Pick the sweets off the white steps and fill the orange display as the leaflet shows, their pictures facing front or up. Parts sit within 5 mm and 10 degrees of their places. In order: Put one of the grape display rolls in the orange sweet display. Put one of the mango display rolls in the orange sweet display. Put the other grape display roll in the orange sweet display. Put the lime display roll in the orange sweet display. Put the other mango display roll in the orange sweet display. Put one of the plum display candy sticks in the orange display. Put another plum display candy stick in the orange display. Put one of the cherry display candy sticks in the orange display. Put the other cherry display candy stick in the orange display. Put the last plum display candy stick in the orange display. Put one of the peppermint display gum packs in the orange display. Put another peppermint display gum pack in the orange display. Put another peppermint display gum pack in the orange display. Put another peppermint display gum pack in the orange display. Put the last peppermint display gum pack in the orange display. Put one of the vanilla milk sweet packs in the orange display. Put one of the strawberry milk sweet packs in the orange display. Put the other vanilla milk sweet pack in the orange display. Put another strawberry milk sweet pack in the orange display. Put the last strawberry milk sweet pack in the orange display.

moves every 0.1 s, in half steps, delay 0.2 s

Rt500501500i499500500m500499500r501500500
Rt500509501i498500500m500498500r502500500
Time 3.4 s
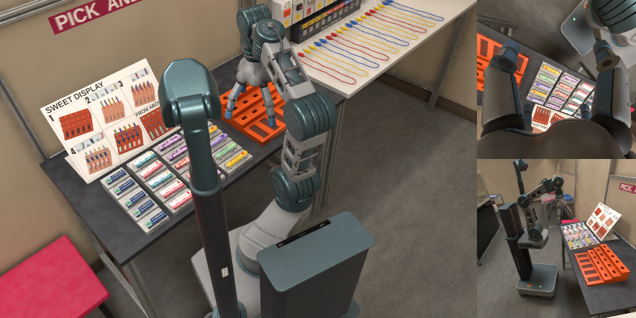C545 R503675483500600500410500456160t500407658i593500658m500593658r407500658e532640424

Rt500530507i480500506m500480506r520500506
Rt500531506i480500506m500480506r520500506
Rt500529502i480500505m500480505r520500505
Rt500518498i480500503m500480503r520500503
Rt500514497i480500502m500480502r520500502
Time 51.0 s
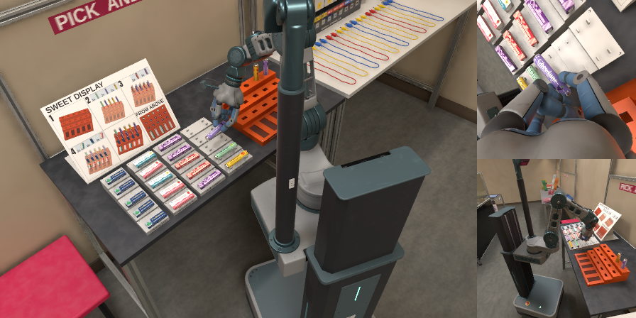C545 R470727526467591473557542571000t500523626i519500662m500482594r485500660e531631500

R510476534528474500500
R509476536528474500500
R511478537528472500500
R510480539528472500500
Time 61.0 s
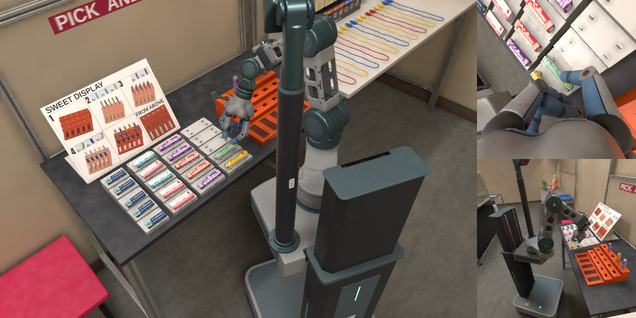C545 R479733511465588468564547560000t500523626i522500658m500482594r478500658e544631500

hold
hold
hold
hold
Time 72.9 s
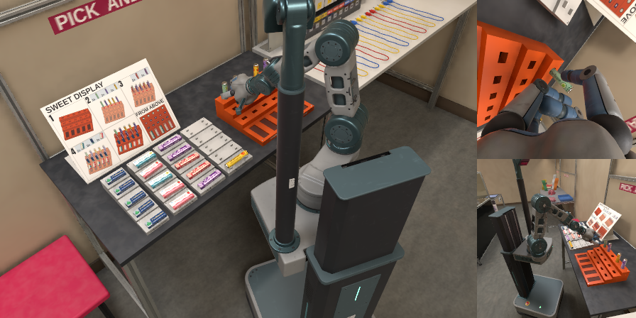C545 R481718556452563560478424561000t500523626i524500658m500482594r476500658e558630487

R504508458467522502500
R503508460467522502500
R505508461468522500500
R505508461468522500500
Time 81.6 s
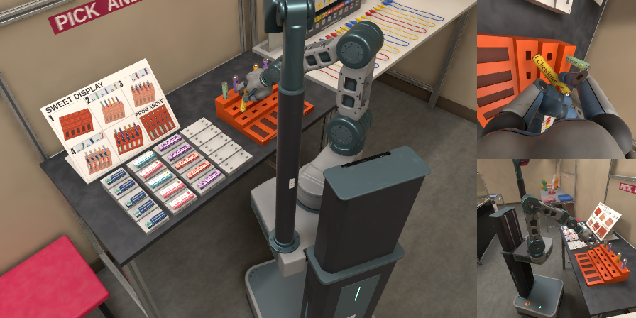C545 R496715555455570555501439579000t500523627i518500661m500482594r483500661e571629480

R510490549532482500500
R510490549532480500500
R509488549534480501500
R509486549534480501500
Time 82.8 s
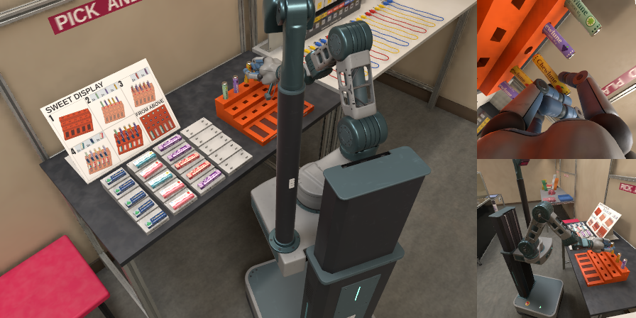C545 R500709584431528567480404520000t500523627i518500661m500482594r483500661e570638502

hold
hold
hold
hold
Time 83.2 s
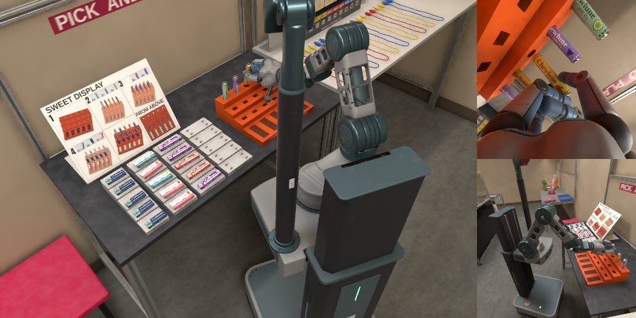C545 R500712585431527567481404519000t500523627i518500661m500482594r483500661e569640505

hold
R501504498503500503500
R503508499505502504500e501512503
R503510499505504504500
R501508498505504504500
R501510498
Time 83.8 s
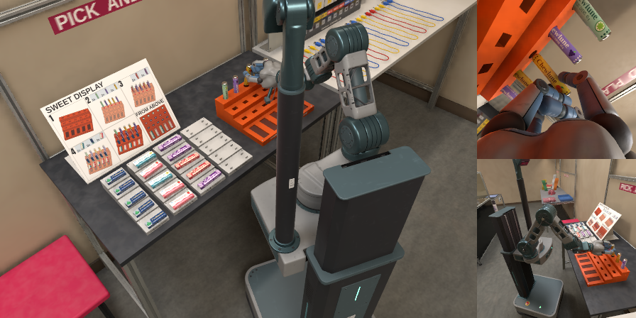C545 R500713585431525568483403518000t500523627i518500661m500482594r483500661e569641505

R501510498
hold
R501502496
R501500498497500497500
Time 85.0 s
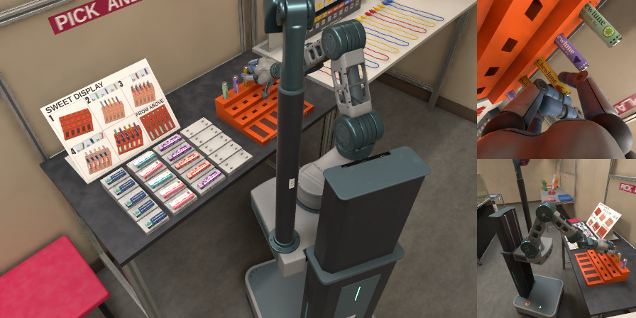C545 R497716588437546563468411533000t500523627i518500661m500482594r483500661e566637503

R500520500
R501512498
hold
R500500500
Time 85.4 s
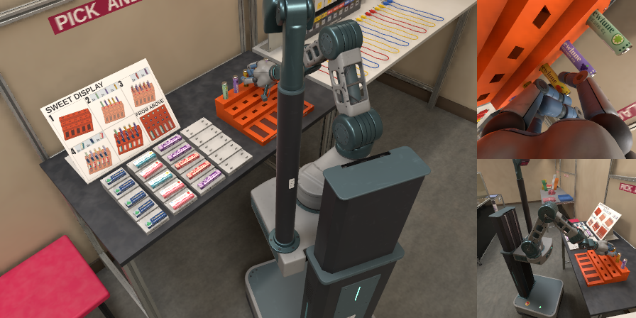C545 R497720588437547562468412534000t500523627i518500661m500482594r483500661e564638505

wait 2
Ri504500500r492500500
Ri506500500
Ri507500500r492500500
Ri505500500r494500500
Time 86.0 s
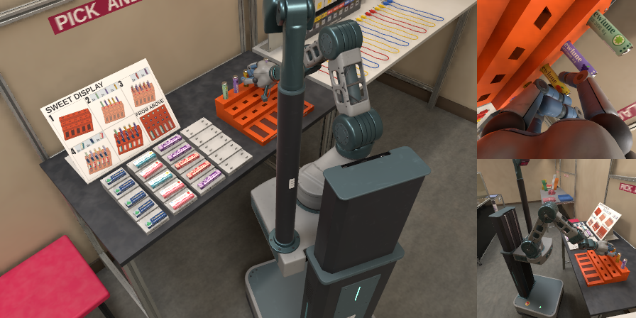C545 R497720588437547562468412534000t500523627i519500661m500482594r481500661e564638505

Ri501500498r499500498
Ri500500498
Ri500500498r501500498
Ri500500498
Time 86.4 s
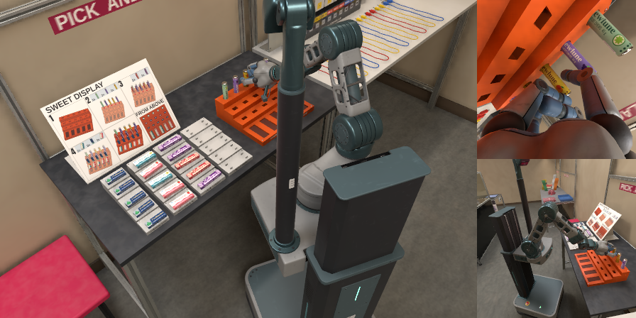C545 R497720588437547562468412534000t500523627i524500660m500482594r475500659e564638505

Rr500500499
hold
Ri501500499
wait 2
R511492487498502499500
R519484473494504500500
R512482460485510500500
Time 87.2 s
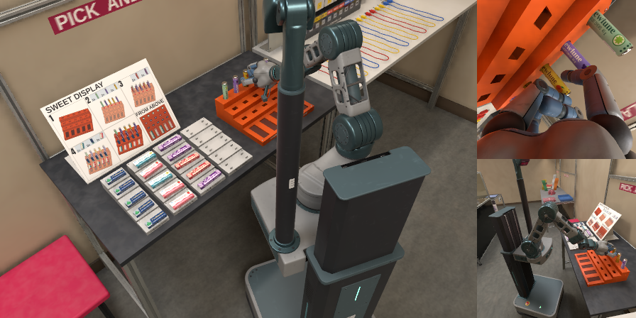C545 R497720588437547562468412534000t500523627i524500657m500482594r476500658e564638505

R494488450476516501500
R476496447471522502500
R466500445470524501500
R459502445468524500500
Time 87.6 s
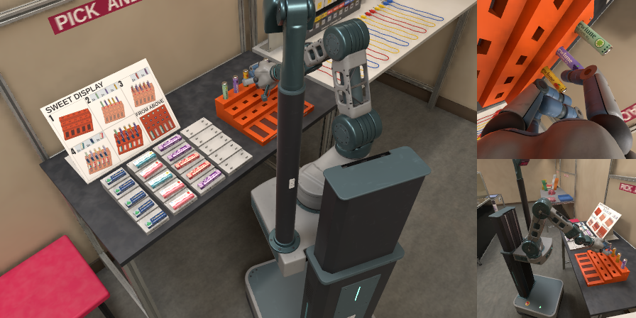C545 R499717579442554561472416547000t500523627i524500657m500482594r476500658e566634497

R457502446466524499500
R454504447466524499500
R454504449468524500500
R453504451468522500500
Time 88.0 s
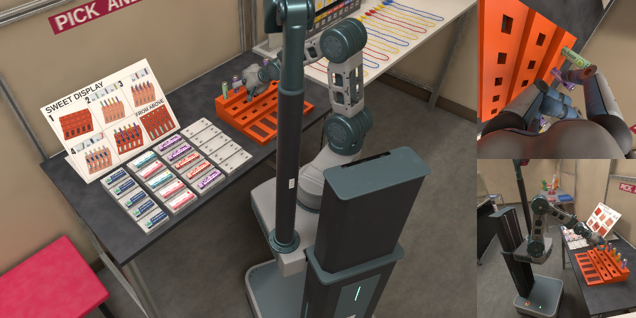C545 R491718568452567556482430569000t500523627i524500657m500482594r476500658e562631490

R450504452468522500500
R451504455468522500500
R449504454468524500500
R449502456468524500500
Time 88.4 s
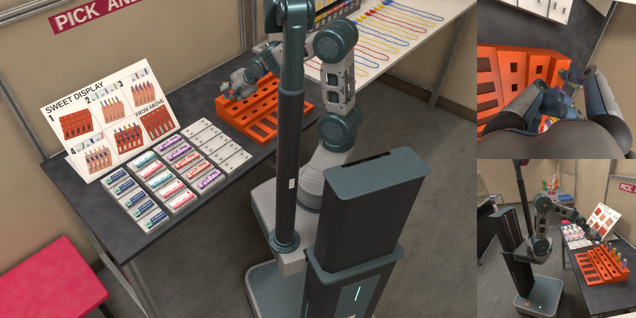C545 R481719557460579546495448585000t500523627i524500657m500482594r476500658e557630490

R448504458468522500500
R448504458468522500500
R447504460470522501500
R447504460469522503500
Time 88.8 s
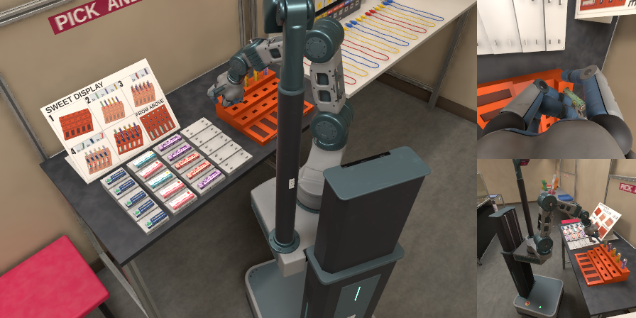C545 R471720548467588533510469594000t500523627i524500657m500482594r476500658e549630492

R447506460467522502500
R446506461467522502500
R446504463468522500500
R446504463470522501500e455520525
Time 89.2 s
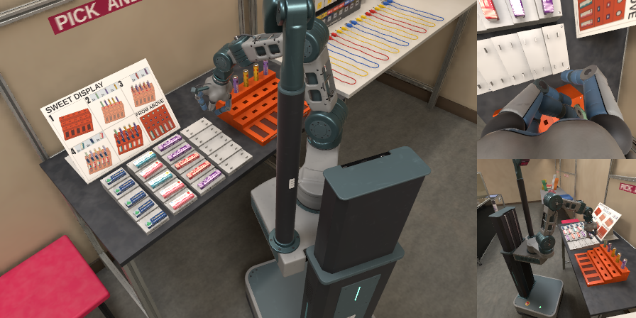C545 R460722539470594517526491596000t500523627i524500657m500482594r476500658e540632495

R445504465469522503500
R445506465467522502500
R442506468467522502500
R441506470467522502500
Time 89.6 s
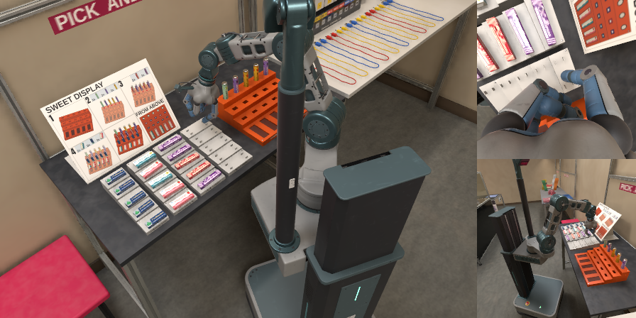C545 R449722531471596501542512590000t500523627i524500657m500482594r476500658e530635500

R442504473467524502500
R441504474467524502500
R439508476469522503500
R446512479471520503500
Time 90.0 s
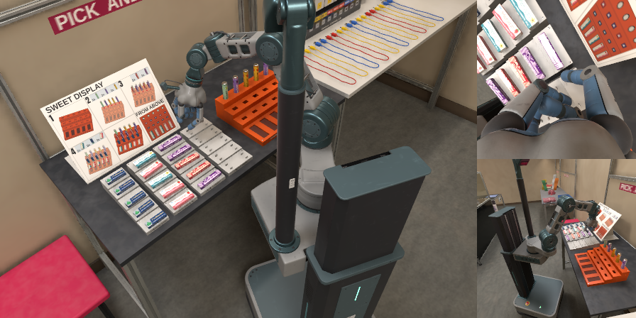C545 R437723524470594484556531577000t500523627i524500657m500482594r476500658e519640506

R457516483473518502500
R474522490482512502500
R489524496490506503500
R498518499
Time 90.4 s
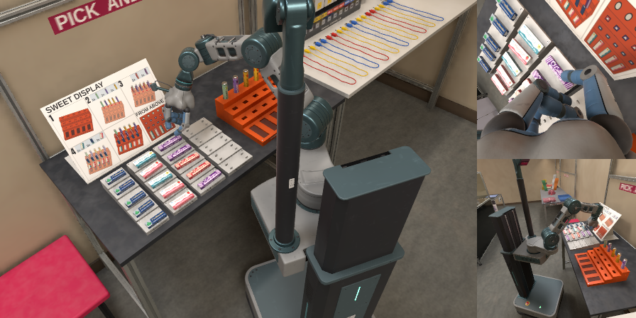C545 R426726519466589470565545561000t500523627i524500657m500482594r476500658e509645512

R501510503
hold
hold
R500500500
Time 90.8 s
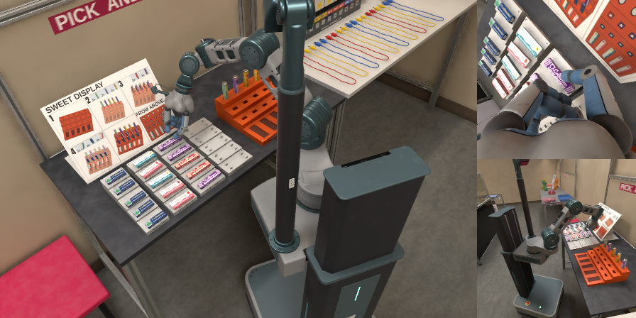C545 R426729519464588468565548559000t500523627i524500657m500482594r476500658e507647513

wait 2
R500518500
R499538502
R499544502
R497536501
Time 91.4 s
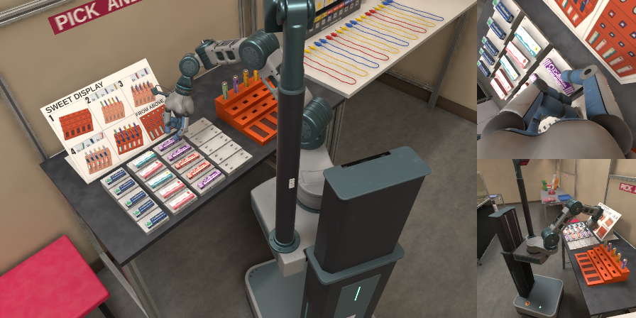C545 R426732519464588468565548559000t500523627i524500657m500482594r476500658e507647514

R500520500
R500508500
hold
hold
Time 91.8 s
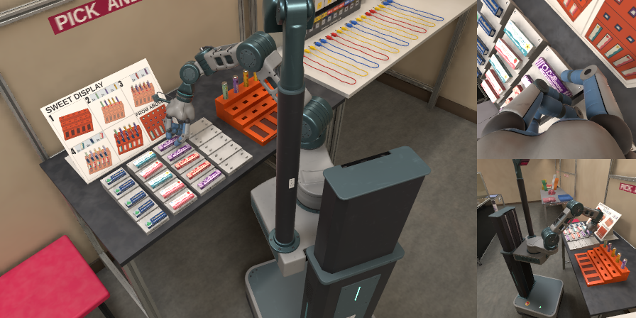C545 R425738519464588468565548559000t500523627i524500657m500482594r476500658e505650515

Ri492500500r508500500
hold
Ri492500500r509500500
Ri493500500r509500499
Ri492500500r510500498
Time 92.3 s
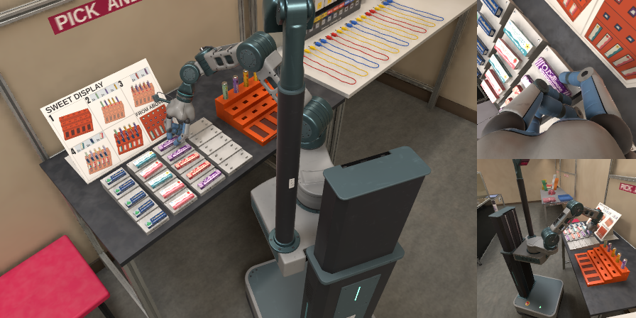C545 R425738519464588468565548559000t500523627i519500658m500482594r481500658e505650515

Ri492500500r511500497
Ri490500498r514500494
Ri486500495r517500492
Ri484500493
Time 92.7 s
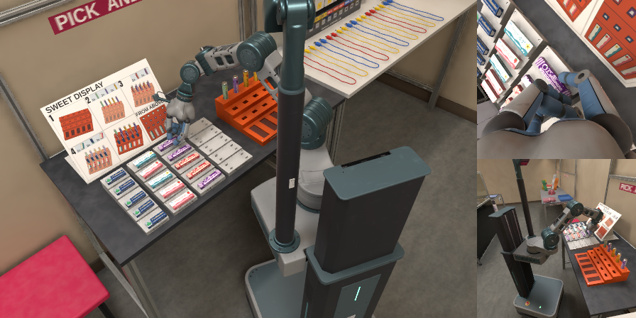C545 R425738520464588468565548559000t500523627i518500661m500482594r482500660e505650515

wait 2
R501486498
R501470498
R498454499
R500450500
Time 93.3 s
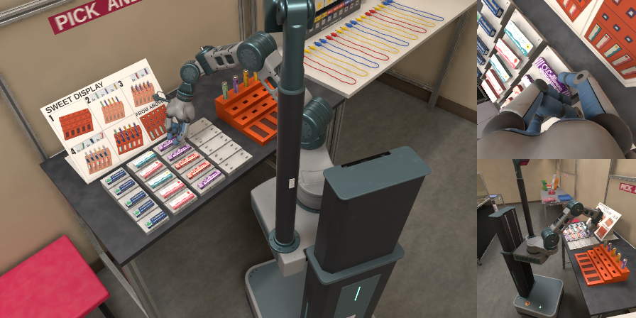C545 R425737520464588468565548559000t500523627i518500661m500482594r482500660e505649514

R500466500
hold
hold
hold
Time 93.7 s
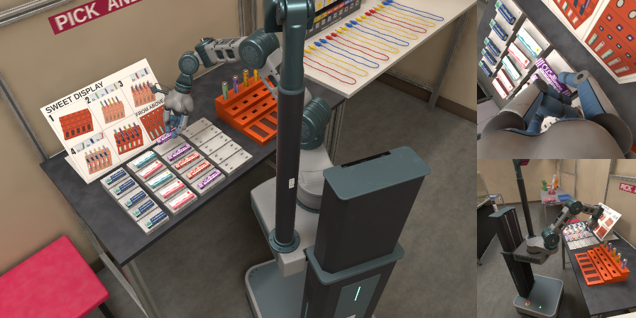C545 R425728519464588469565548559000t500523627i518500661m500482594r482500660e507646513

R509494504504496500500
R522488509510490497500
R538488513518482498500
R549490517522476498500e538486485
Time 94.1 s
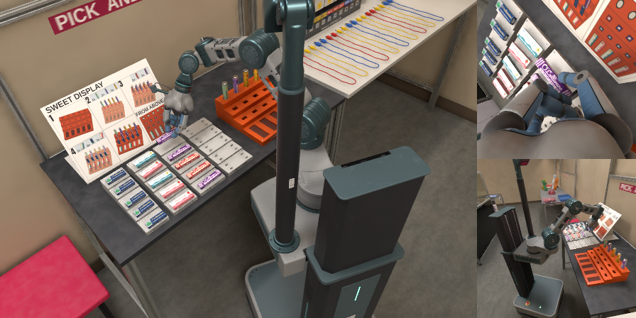C545 R426728520465588469565547560000t500523627i518500661m500482594r482500660e507646513

R558490523526474495500e544484481
R561488526527472496500e548480478
R559490526529472497500e546478475
R561492526529472497500
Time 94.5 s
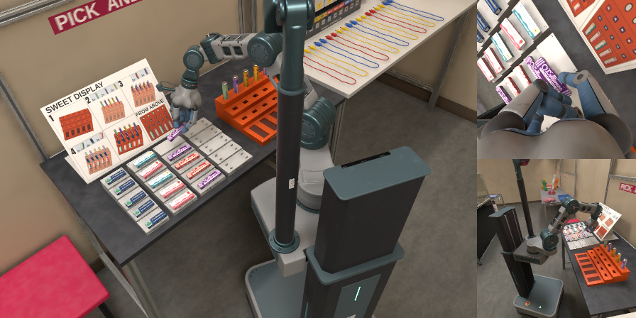C545 R435726524470593477555536575000t500523627i518500661m500482594r482500660e514643510

R560490528530470495500
R559490530528470494500
R557490529527472496500
R556490531529472497500
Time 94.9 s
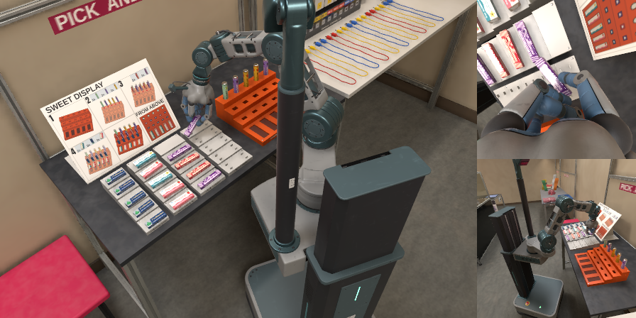C545 R448724530476597492538518591000t500523627i518500661m500482594r482500660e525638505

R556490533530472495500
R555490535530472495500
R554490537529472497500
R556490537529470497500
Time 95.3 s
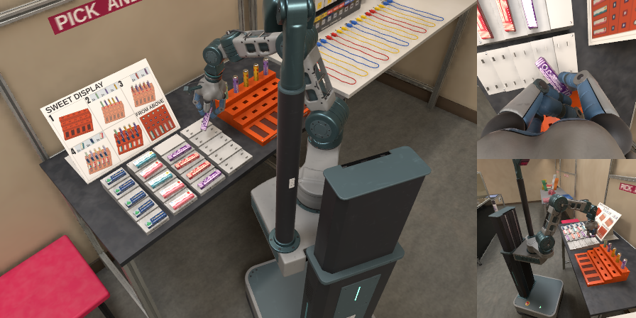C545 R460722537478597507519497598000t500523627i518500661m500482594r482500660e534635500

R554490537528470494500
R554492539528472494500
R554492539527472496500
R553490540529472497500
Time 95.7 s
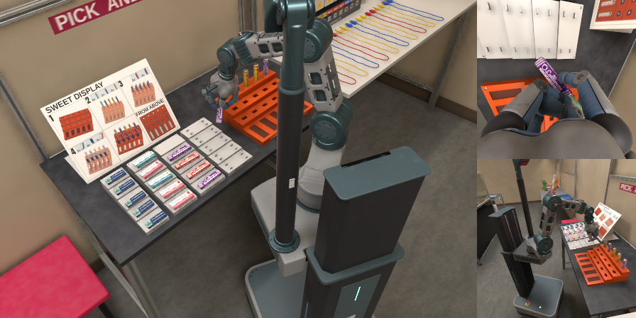C545 R471720545478595522498477597000t500523627i518500661m500482594r482500660e543632495

R552490542529472497500
R550492542529472497500
R551492544527472496500
R549490545527472496500
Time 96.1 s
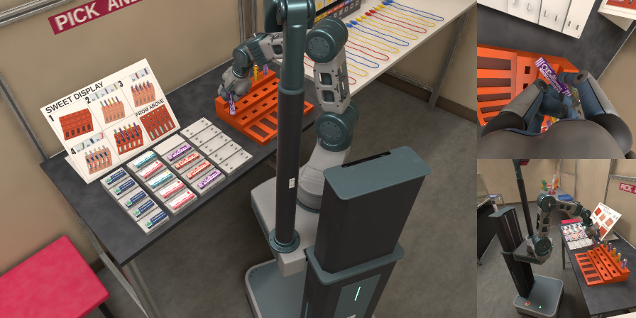C545 R482718554474590536478458588000t500523627i518500661m500482594r482500660e552630492

R548490547529472497500
R545492548529472497500
R545492550529472498500
R541492553527472498500
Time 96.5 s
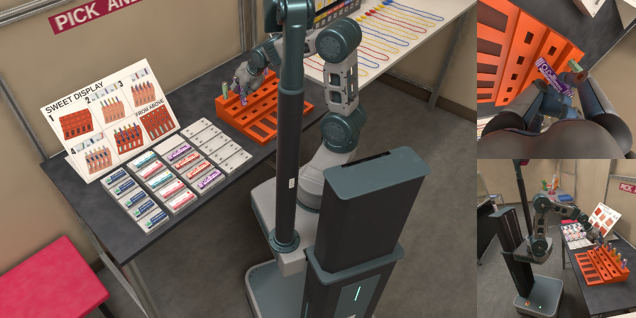C545 R492716564468582548460443571000t500523627i518500661m500482594r482500660e560630489

R536498549525474497500
R528504543523476496500
R516514530516484498500
R504522517
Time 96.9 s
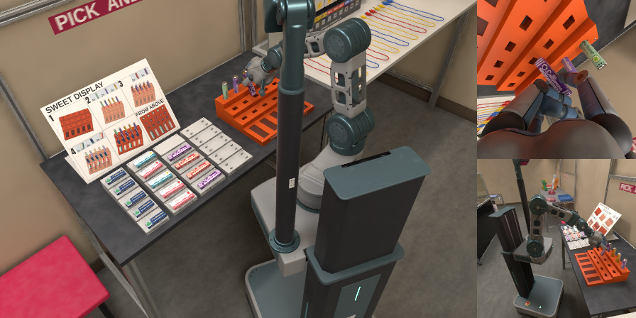C545 R500715574459573555446432550000t500523627i518500661m500482594r482500660e565630490

R497520507
R497512503
hold
hold
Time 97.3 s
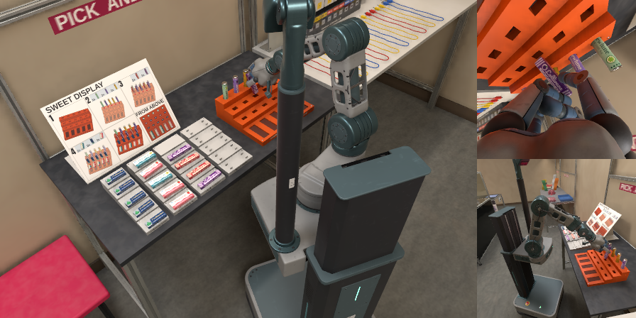C545 R502718579456569557442429541000t500523627i518500661m500482594r482500660e564631493

hold
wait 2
R502504501502498501500
R504510501501496503500
R504512501501498503500
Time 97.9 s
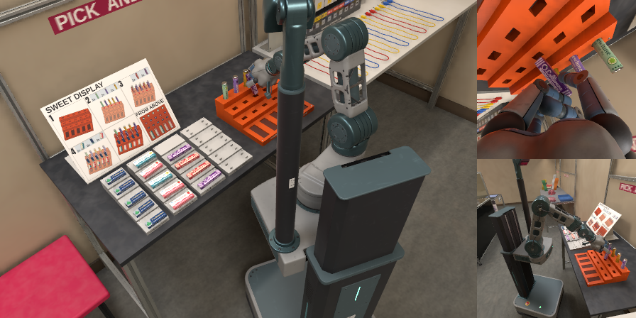C545 R502719579455569557442429541000t500523627i518500661m500482594r482500660e564632494

R500510500
R494506498
R494502500
R497502501500500504500
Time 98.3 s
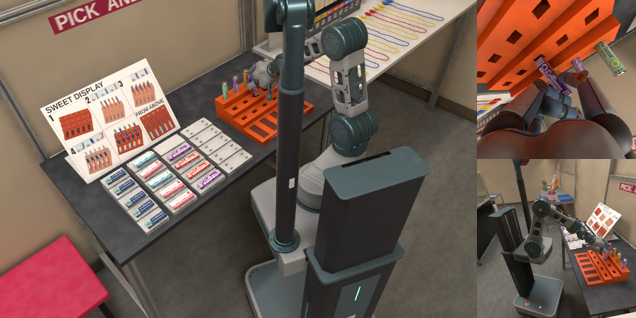C545 R502721579454568557443428539000t500523627i518500661m500482594r482500660e564632495

R503502499504502512500
R512508496506502522500
R520512493508502529500e526516506
R525516493508502533500
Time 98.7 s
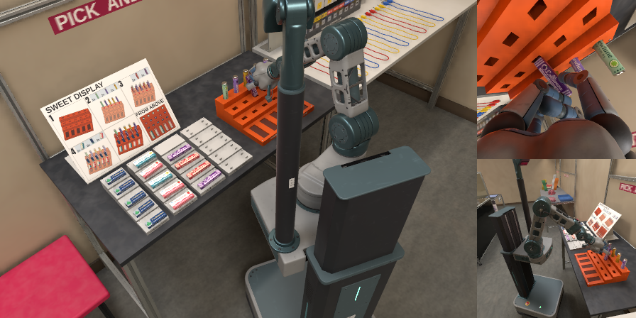C545 R502721579451564559447424539000t500523627i518500661m500482594r482500660e564632495

R523516492508500533500
R517518496506500524500
R509520499
R503520499
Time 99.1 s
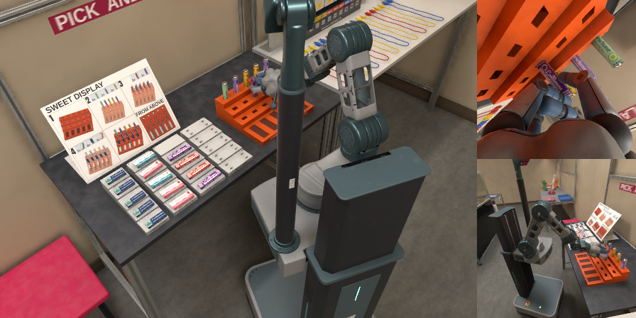C545 R506724578439549562466413535000t500523627i518500661m500482594r482500660e569636498

R500520500
hold
hold
hold
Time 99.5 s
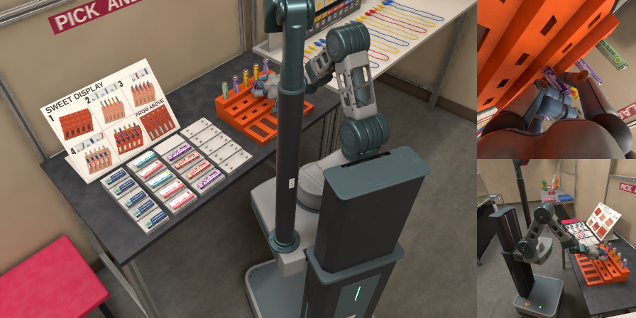C545 R507728578438547562468412534000t500523627i518500661m500482594r482500660e569639502

hold
Ri503500500r494500500
Ri505500500r491500500
Ri507500500
Ri505500500r494500500
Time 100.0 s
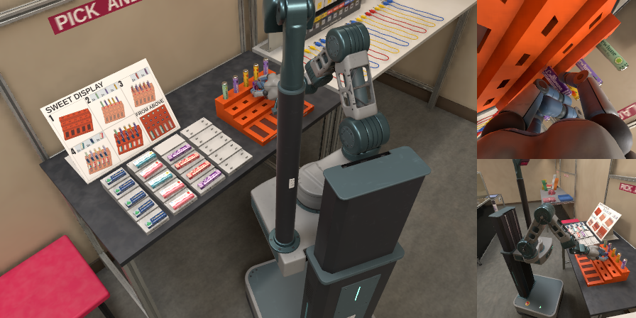C545 R507728578438547562468412534000t500523627i519500661m500482594r480500660e569639503

Ri502500499r499500499
Ri500500498r501500498
Ri500500498r502500498
Ri500500498
hold
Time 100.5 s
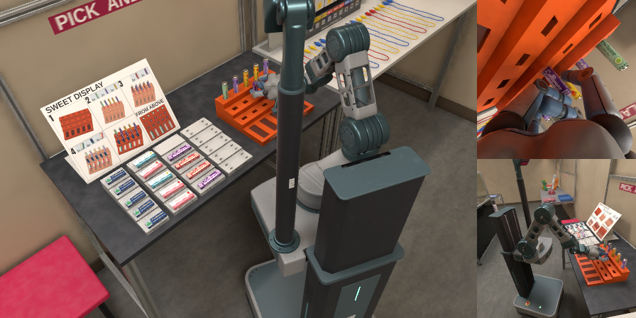C545 R506728578438547562468412534000t500523627i523500659m500482594r475500659e569639503

Ri501500499
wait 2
R510492487498502499500
R517484474494504500500
R507480462485510500500
R487486456476516501500
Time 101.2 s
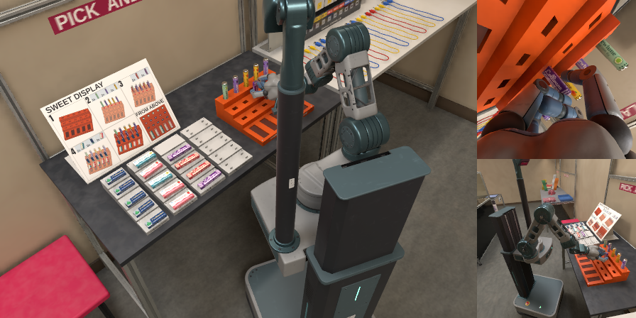C545 R507728577438548562468412535000t500523627i524500658m500482594r476500658e569639502

R464492455471520502500
R453496455470522501500
R448498458468524500500
R448498458468526500500
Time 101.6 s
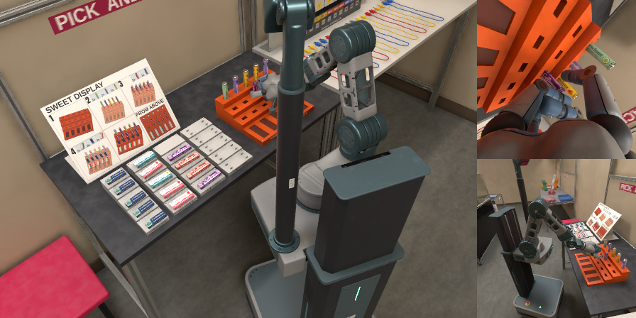C545 R506725568443556561472418550000t500523627i524500658m500482594r476500658e568633492

R448498458468526500500
R448498458468524500500
R447498460468522500500
R447500460468522500500
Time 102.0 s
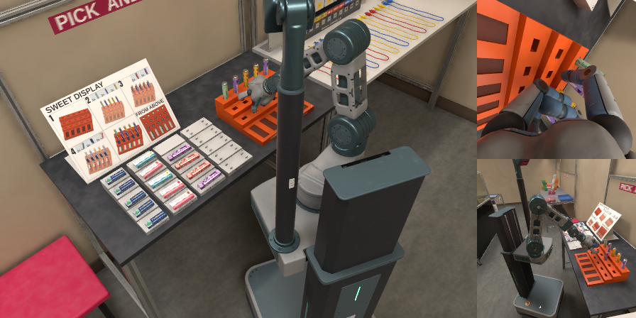C545 R496725559453569555484432571000t500523627i524500658m500482594r476500658e564630487

R447500460468522500500
R446500457468522500500
R448500458468524500500
R448500458468524500500
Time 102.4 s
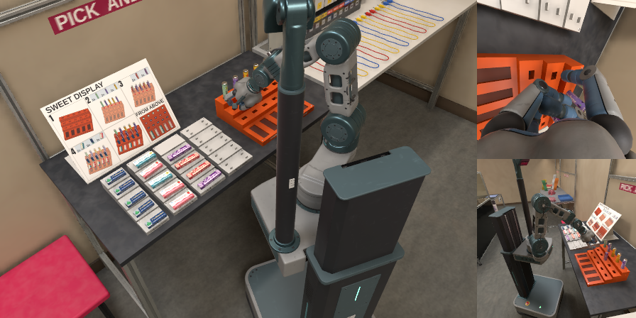C545 R485725550461581545497450587000t500523627i524500658m500482594r476500658e558630488

R447500460468522500500
R449500460467522502500
R449500460469522503500
R449500460469522503500e465514516
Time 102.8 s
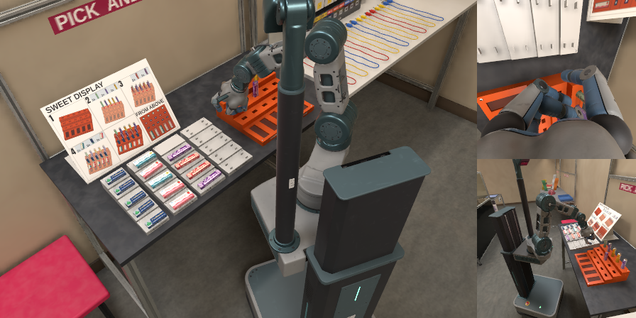C545 R474725541467589531512471595000t500523627i524500658m500482594r476500658e550631491

R449500460468522500500
R452500459468522500500
R449500460467522502500
R447502460467522502500
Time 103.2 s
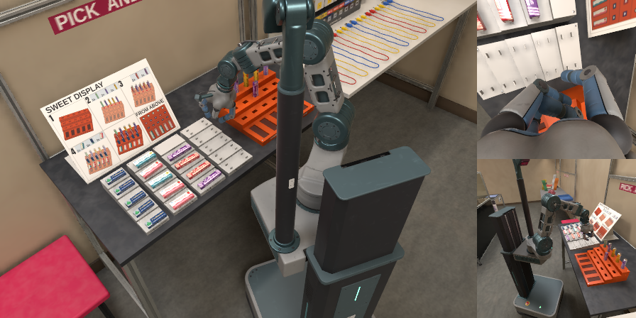C545 R464726532471594515528494596000t500523627i524500658m500482594r476500658e542633494

R449500460469522503500
R450500458469522503500
R452500459467522502500
R452502459467522502500
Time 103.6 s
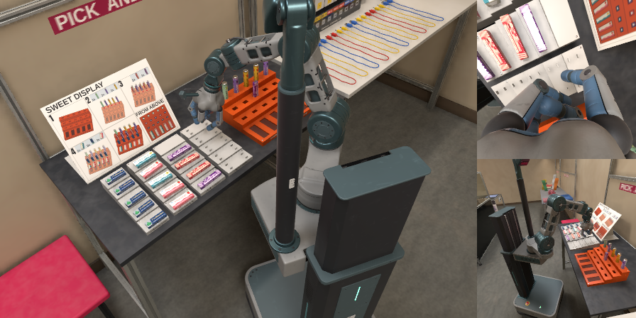C545 R453726523471596498543515589000t500523627i524500658m500482594r476500658e533635498

R449502460467522502500
R449502460467522502500
R456508465469522503500
R466514471473518502500
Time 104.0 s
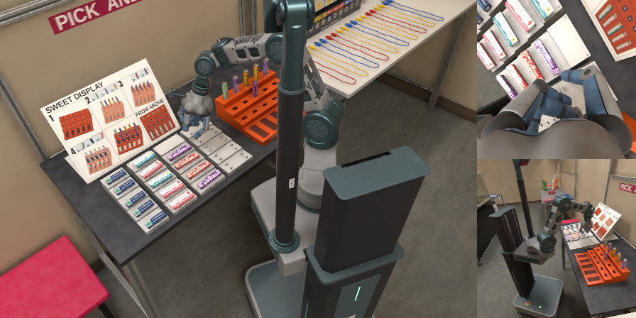C545 R443726514469593481557534575000t500523627i524500658m500482594r476500658e524638503

R481520484484512502500
R492522493491506501500
R499518497
R500510500
